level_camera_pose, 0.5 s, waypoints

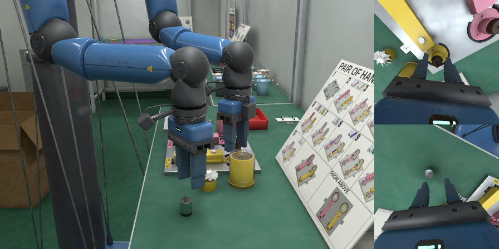R 0 332 660, 0 100 1, -53 -1 85, 40. L 118 343 862, 0 100 0, 70 0 71, 40. Base. Camera 1201, -1 31 95, 100 2 0
R500583415500600501447499585040 L529586466500600500570500571040 B500500500

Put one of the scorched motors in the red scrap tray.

R497583408500600500465500594040 L529586466500600500570500571012
